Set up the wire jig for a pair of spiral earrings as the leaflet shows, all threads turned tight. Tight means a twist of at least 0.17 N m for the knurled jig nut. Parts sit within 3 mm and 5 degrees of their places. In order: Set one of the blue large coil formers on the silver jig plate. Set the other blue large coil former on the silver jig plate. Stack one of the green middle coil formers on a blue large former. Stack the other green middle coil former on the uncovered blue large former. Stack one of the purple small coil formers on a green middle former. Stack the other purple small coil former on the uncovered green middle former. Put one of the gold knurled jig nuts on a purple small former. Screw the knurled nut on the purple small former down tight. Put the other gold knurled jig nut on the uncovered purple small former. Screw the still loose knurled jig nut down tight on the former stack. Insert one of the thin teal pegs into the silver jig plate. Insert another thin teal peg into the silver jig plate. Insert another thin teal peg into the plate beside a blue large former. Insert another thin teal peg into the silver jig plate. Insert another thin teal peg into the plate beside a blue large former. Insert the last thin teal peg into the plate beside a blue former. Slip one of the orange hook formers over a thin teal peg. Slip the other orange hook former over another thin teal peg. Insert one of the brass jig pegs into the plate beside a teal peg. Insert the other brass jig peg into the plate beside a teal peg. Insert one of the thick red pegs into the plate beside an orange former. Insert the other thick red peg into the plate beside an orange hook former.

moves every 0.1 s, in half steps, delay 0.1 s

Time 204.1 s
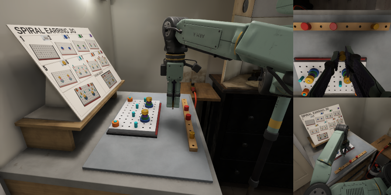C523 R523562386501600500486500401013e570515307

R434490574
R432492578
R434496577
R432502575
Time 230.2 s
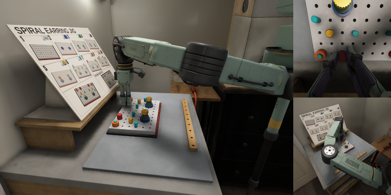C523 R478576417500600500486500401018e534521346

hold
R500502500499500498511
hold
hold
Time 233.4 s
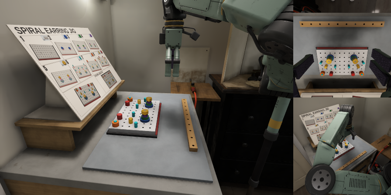C523 R524537395500600500486500401120e564502318

hold
hold
hold
hold
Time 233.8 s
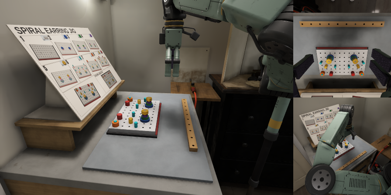C523 R524537395500600500486500401120e564502318

done
